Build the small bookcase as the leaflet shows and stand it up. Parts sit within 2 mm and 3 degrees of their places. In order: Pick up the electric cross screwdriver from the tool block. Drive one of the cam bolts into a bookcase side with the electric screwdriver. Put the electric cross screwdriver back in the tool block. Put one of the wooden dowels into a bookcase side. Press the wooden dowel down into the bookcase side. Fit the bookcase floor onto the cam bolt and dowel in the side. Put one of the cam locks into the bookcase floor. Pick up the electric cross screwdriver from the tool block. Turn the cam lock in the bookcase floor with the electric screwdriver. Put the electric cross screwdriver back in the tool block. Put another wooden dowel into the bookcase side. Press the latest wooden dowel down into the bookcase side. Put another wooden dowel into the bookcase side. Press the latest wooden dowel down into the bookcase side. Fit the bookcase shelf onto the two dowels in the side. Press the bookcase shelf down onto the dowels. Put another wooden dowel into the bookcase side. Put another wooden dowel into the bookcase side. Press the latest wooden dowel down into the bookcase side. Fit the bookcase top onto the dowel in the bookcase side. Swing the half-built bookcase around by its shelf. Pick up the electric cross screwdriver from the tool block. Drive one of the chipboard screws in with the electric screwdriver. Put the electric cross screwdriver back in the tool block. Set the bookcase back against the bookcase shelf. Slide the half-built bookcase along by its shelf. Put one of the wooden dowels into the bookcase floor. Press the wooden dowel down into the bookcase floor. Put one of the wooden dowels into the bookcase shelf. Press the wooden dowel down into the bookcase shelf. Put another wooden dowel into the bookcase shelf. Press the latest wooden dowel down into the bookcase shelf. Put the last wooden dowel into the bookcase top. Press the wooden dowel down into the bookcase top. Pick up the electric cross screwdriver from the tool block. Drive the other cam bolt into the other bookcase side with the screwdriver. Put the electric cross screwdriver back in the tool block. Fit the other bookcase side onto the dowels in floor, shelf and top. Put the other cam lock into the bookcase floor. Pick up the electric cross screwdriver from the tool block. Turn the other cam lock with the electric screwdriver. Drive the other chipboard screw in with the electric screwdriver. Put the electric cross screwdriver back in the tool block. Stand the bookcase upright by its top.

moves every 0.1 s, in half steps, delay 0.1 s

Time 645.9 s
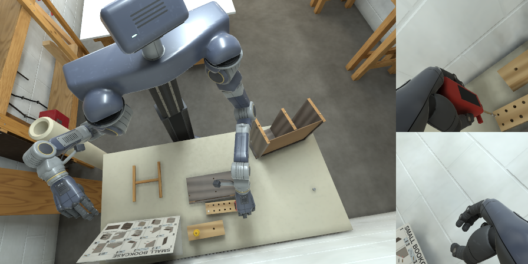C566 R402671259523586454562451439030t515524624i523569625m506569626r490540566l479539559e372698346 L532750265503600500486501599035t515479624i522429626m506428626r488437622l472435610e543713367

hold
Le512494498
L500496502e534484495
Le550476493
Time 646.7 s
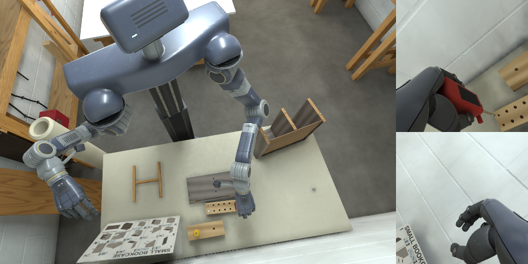C566 R402671259523586454562451439030t515524624i523569625m506569626r490540566l479539559e372698346 L533750265503600500486501599035t515479624i522429626m506428626r488437622l472435610e558705364

Le535470487
hold
hold
hold
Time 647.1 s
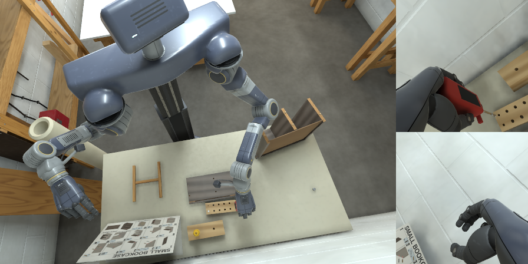C566 R402671259523586454562451439030t515524624i523569625m506569626r490540566l479539559e372698346 L533750265503600500486501599035t515479624i522429626m506428626r488437622l472435610e563701362

L506498529500504500500t505453478
L514498559500508500500e510504563
L521496582498512500500e516498587
L523496596500516500500e521488598
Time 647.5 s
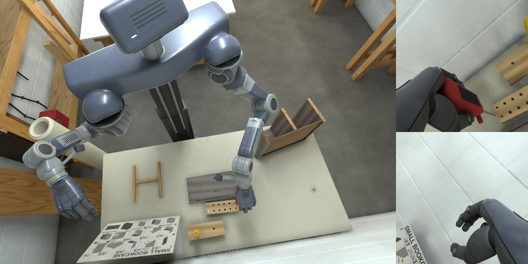C566 R402671259523586454562451439030t515524624i523569625m506569626r490540566l479539559e372698346 L535750275503600499491501600035t515479624i522429626m506428626r488437622l472435610e564701374

L524502602500516500500e524474602
L523508600500516502500
L523518596502516502500
L520524590502516500500
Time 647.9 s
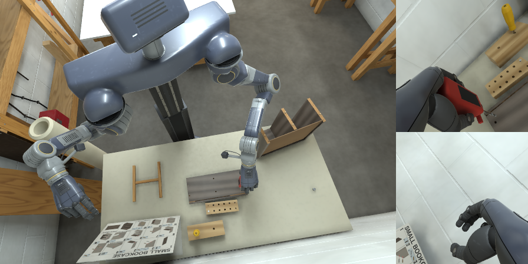C566 R402671259523586454562450439030t515524624i523569625m506569626r490540566l479539559e372698346 L540752297503600498503501600035t515479624i522429626m506428626r488437622l472435610e569694396

L516524577500514500500
L514518559500510500500
L506508533
L502500512502502502500
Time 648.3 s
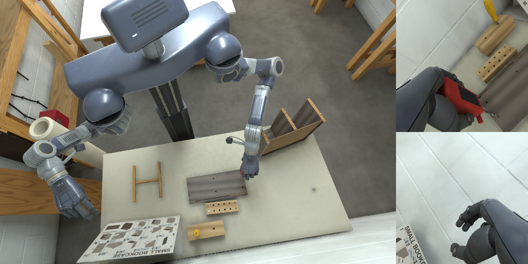C566 R402671259523586454562451439030t515524624i523569625m506569626r490540566l479539559e372698346 L543756309503600498510502599035t515479624i522429626m506428626r488437622l472435610e571686407

hold
hold
Lt506453478
L500498502
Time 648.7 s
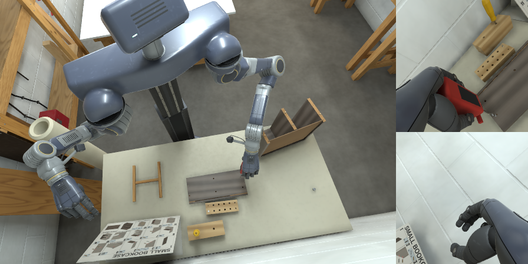C566 R402671259523586454562451439030t515524624i523569625m506569626r490540566l479539559e372698346 L543757309502600499511501599035t516479624i522429626m506428626r488437622l472435610e572685407

L500502500
L498506498498500500500
L498506498
L500502500498500500500
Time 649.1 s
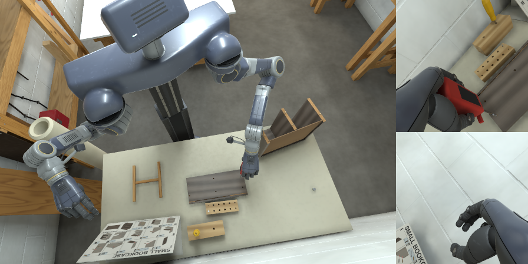C566 R402671259523586454562451439030t515524624i523569625m506569626r490540566l479539559e372698346 L543758309502600498511501599035t516479624i522429626m506428626r488437622l472435610e572686406

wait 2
L498498502
hold
L497500504
L497502504
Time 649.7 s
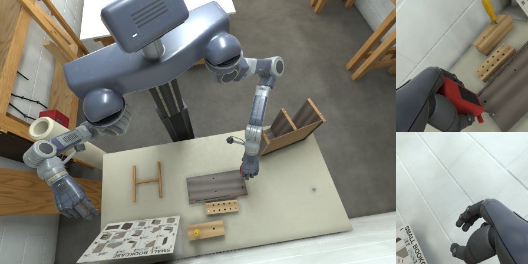C566 R402671259523586454562451439030t515524624i523569625m506569626r490540566l479539559e372698346 L543758309502600498511502599035t516479624i522429626m506428626r488437622l472435610e571686407

L498502502
L498502502
L498502502
hold
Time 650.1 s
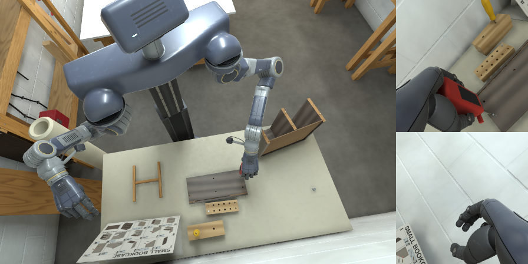C566 R402671259523586454562451439030t515524624i523569625m506569626r490540566l479539559e372698346 L543760309502600498511502599035t516479624i522429626m506428626r488437622l472435610e571687407

L500500502
L500502502
L498502502
L498500502
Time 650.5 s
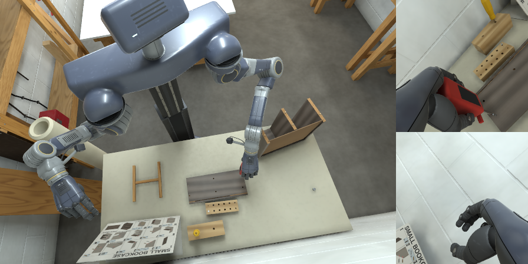C566 R402671259523586454562451439030t515524624i523569625m506569626r490540566l479539559e372698346 L543760309502600498511502599035t516479624i522429626m506428626r488437622l472435610e571687407

L500500502
hold
hold
L500502502
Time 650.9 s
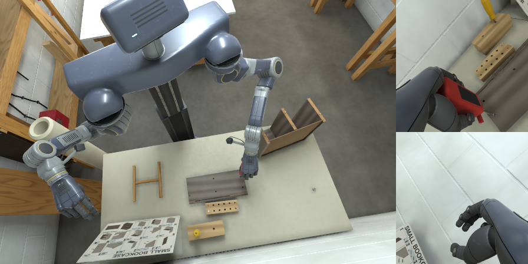C566 R402671259523586454562451439030t515524624i523569625m506569626r490540566l479539559e372698346 L543760309502600498511502599035t516479624i522429626m506428626r488437622l472435610e571687406

L500504502
L498506502
L498508502
hold
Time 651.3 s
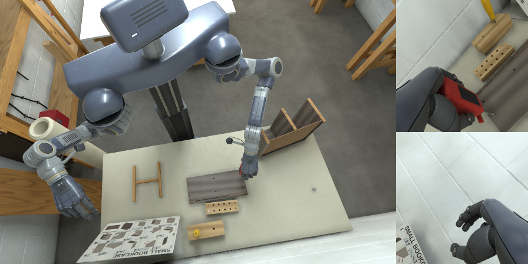C566 R402671259523586454562450439030t515524624i523569625m506569626r490540566l479539559e372698346 L543761309502600497511503599035t517479624i521429626m506429626r488437622l472435610e570687406

L500508502
L500510502
hold
hold
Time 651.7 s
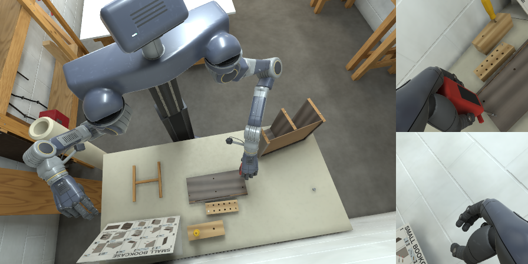C566 R402671259523586454562450439030t515524624i523569625m506569626r490540566l479539559e372698346 L543761309502600497511502599035t517479624i521429626m506429625r488437622l472435610e570687406

L500508502
hold
hold
Lt503452478i499535485
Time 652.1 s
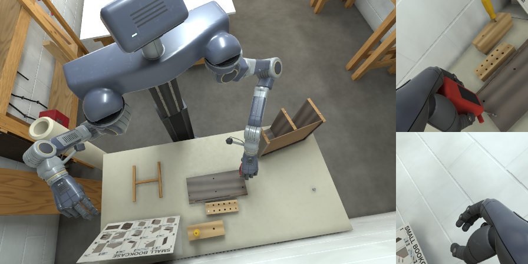C566 R402671259523586454562450439030t515524624i523569625m506569626r490540566l479539559e372698346 L543761309502600498511502599035t517479624i521429626m506429625r488437622l472435610e570688406

hold
hold
hold
L500510502
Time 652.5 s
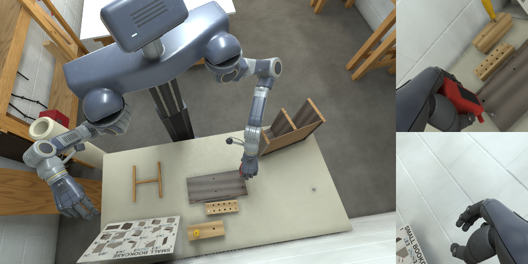C566 R402671259523586454562450439030t515524624i523569625m506569626r490540566l479539559e372698346 L543761309502600498510502599035t517479624i519429625m505429625r487437622l472435610e570687406

L500514502t501453478i501535486
L500516502
hold
L500518502
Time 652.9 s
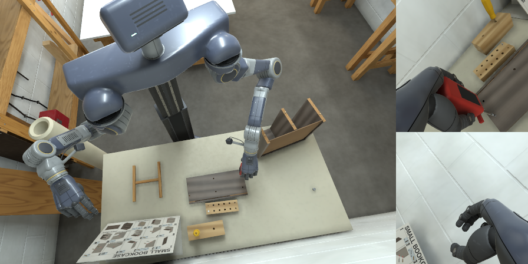C566 R401671259523586454562450439030t515524624i523569625m506569626r490540566l479539559e372698346 L543761309502600497510502599035t517479624i521429626m505429625r488437622l472435610e570688406

hold
L503518504t505450475i499532488m499518494
hold
L501518504
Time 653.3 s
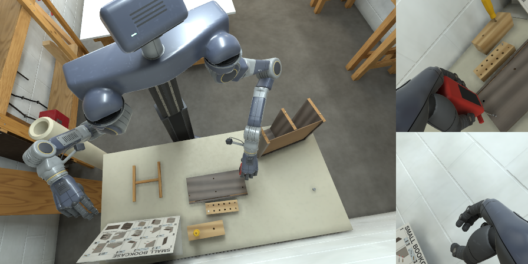C566 R402671259523586454562450439030t515524624i523569625m506569626r490540566l479539559e372698346 L543761308502600497510503599035t517479624i532430626m506428626r488437622l472435610e570688406

hold
L501518504i488528489
L501518504
L501518504502502502500
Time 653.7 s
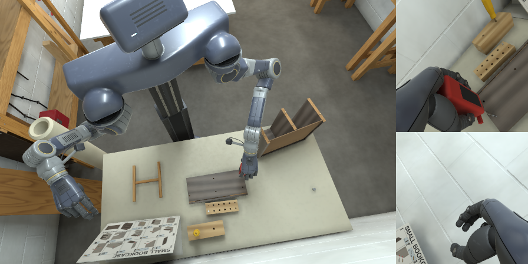C566 R401671259523586454562450439030t515524624i523569625m506569626r490540566l479539559e372698346 L543762309502600497510503599035t518479624i528429626m504428626r488437622l472435610e570688406

L503520504i492531488m500519493
hold
hold
Li502533487
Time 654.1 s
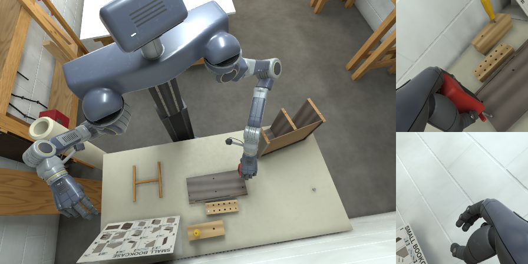C566 R401671259523586454562450439030t515524624i523569625m506569626r490540566l479539559e372698346 L542762309500600498510502599033t525478623i517428625m502432625r488437622l472435610e570688406

L508518503
L508520503
hold
hold
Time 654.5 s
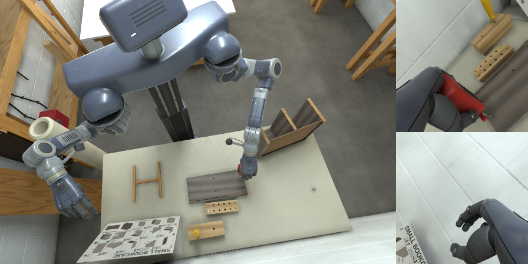C566 R401671259523586454562450439030t515524624i523569625m506569626r490540566l479539559e372698346 L542762308500600497510502599033t526478623i516428625m502433625r488437622l472435610e570688406

L507520505
hold
hold
L508520503
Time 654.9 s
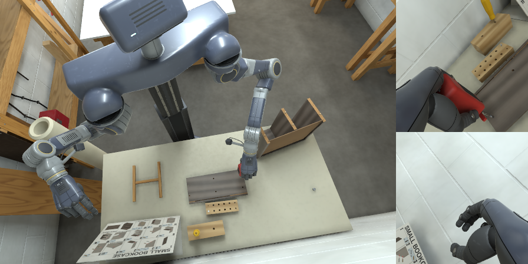C566 R401671259523586454562450439030t515524624i523569625m506569626r490540566l479539559e372698346 L542763309500600497510503599032t526478623i516428625m502433625r488437622l472435610e570688406

hold
hold
hold
L507512505
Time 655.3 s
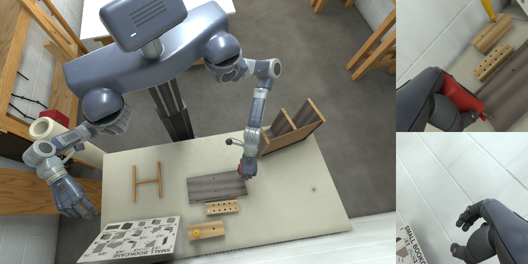C566 R401671259523586454562450439030t515524624i523569625m506569626r490540566l479539559e372698346 L542763308500600497510503599032t526478623i516429625m502433625r488437622l472435610e570688406

L507502505
L506490503
L506476503
L504464503
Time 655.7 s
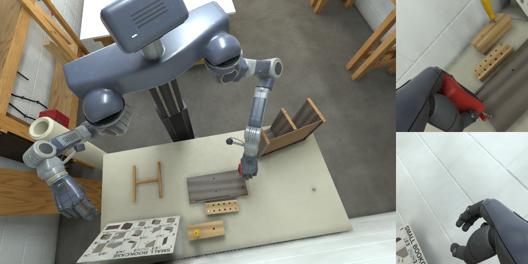C566 R402671259523586454562451439030t515524624i523569625m506569626r490540566l479539559e371698346 L543761309501600498511502599033t525478623i516428625m502432625r488437622l472435610e571687406

L498460502
L496474501
Lt499451476i504532488
L498496502
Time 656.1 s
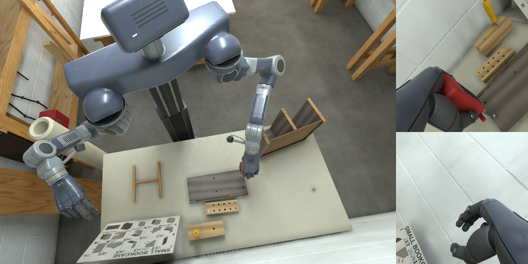C566 R402671259523586454562451439030t515524624i523569625m506569626r490540566l479539559e372698346 L543756309501600498511502599033t525478623i517428625m502432625r488437622l472435610e572685407

hold
L498498498
L483494480
L466488456500500502500
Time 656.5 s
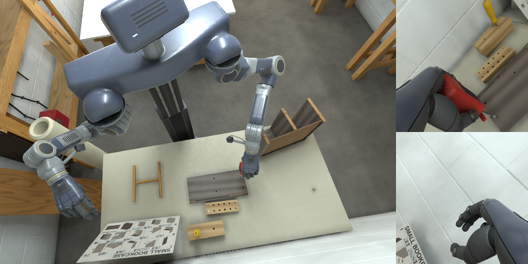C566 R402671259523586454562451439030t515524624i523569625m506569626r490540566l479539559e372698346 L542755307501600498511502599033t525478623i518428625m503432625r488437622l472435610e572686405

L449484436
L442484425498502502500
L439482419499502504500
L439482419t500451476
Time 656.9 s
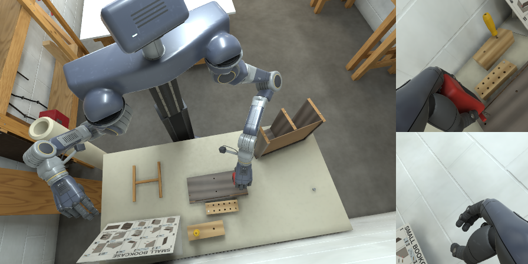C566 R402671259523586454562451439030t515524624i523569625m506569626r490540566l479539559e372698346 L530752291499600498512502599033t525478623i518428625m503432625r488437622l472435610e568697388

L439482421498500502500
L441482421498500502500e475522404
L443482421498500502500e479506400
L443484419e479496400
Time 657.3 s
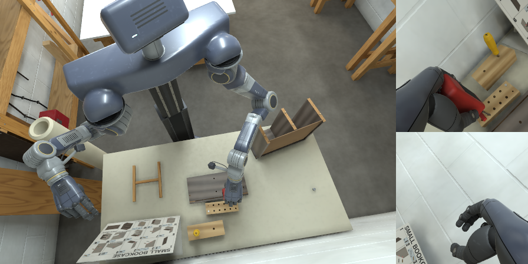C566 R402671259523586454562451439030t515524624i523569625m506569626r490540566l479539559e372698346 L516749273497600498512502599033t526478623i518428625m503432625r488437622l472435610e563702367

L448488416498500502500e479488400
L454496411e477480402
L463502408496502503500e473474405
L470506409496502503500e470470413
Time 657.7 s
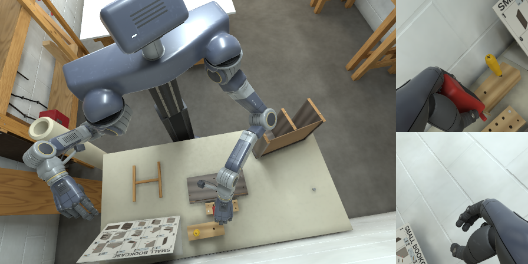C566 R402671259523586454562451439030t515524624i523569625m506569626r490540566l479539559e372698346 L506749254495600499513502599033t526478623i518428625m503432625r488437622l472435610e557698345

L479506422
L486504441t500451476
L494500469
hold
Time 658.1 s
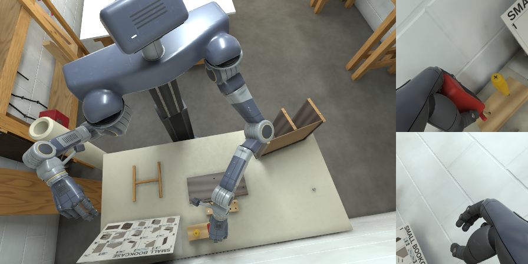C566 R402671258523586454562451439030t515524624i523569625m506569626r490540566l479539559e372698346 L501751240495600499513502599033t526478623i518428625m503432625r488437622l472435610e551694333

hold
hold
hold
hold
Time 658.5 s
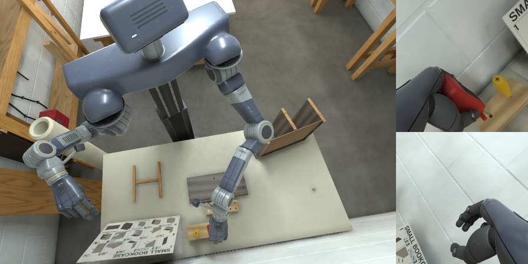C566 R402671259523586454562451439030t515524624i523569625m506569626r490540566l479539559e372698346 L502751240495600498513503599033t527478623i518428625m503432625r488437622l472435610e551694334

L504508497
L505518495500502500500
L504518499
L502514502t500452476
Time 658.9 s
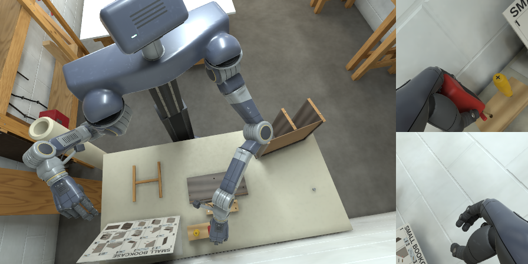C566 R402671259523586454562451439030t515524624i523569625m506569626r490540566l479539559e372698346 L502754239495600498514503599033t527478623i518428625m503432625r488437622l472435610e550694333

L501512504
L501510504
hold
L500500502
